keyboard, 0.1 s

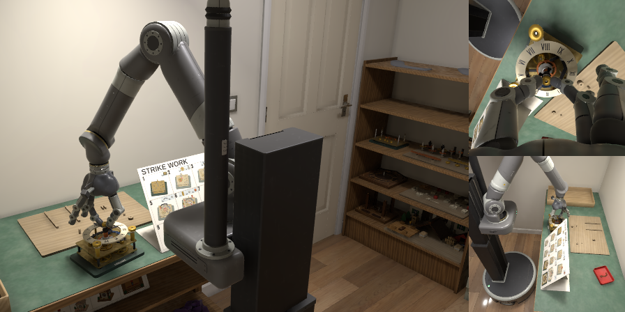R -406 705 1268, 0 100 0, -96 0 28, 13, tips 0 -20 175, 30 99 175, 0 16 178, -30 95 176. Base. Camera 842, 1 35 94, 100 -3 0

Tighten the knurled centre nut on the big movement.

> f1 e11 x13
